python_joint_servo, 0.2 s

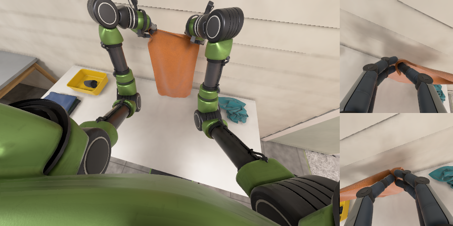R joints -23 47 116 18 -96 123, 664 23 1352, 75 0 -66, -17 -97 -19, 0, tips 0 -12 145, 12 4 147, -12 3 145. L joints 13 45 121 51 -104 117, 663 249 1352, 75 1 -66, 18 -96 19, 0, tips 0 8 146, 12 -5 148, -12 -7 148. Torso joints 658. Base. Camera 99 16 1645, 47 11 -88, 22 -97 0
right.servo_j([-0.409, 0.819, 2.027, 0.307, -1.679, 2.143])
right.gripper.move(0.000)
right.move_thumb(0.000, -0.012, 0.145)
right.move_index(0.012, 0.004, 0.147)
right.move_middle(-0.012, 0.003, 0.145)
left.servo_j([0.230, 0.792, 2.119, 0.895, -1.822, 2.043])
left.gripper.move(0.000)
left.move_thumb(0.000, 0.008, 0.146)
left.move_index(0.012, -0.005, 0.148)
left.move_middle(-0.012, -0.007, 0.148)
torso.move(0.658)
base.move(0.000, 0.000, 0.000)

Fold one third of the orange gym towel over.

right.move_thumb(0.000, 0.005, 0.137)
right.move_index(0.012, -0.010, 0.140)
right.move_middle(-0.012, -0.006, 0.141)
left.move_thumb(0.000, -0.011, 0.136)
left.move_index(0.012, 0.011, 0.140)
left.move_middle(-0.012, 0.008, 0.140)
